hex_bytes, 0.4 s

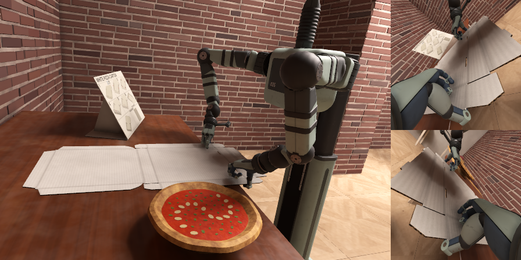R 99 412 1106, -4 97 -23, -21 -24 -95, 32, tips 13 9 91, 13 70 91, 5 36 63, -9 33 56. L 188 413 810, -18 97 16, 71 24 -66, 31, tips 13 -9 91, 13 -69 90, 5 -37 63, -9 -34 55. Base. Camera 1207, 3 29 96, 99 -10 0

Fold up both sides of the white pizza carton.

80C8137AEB018067FE9D88008008008008008008008008008008008008087E17AE50A80E8039B08008008007FC7FC80D800800800800800800800800800
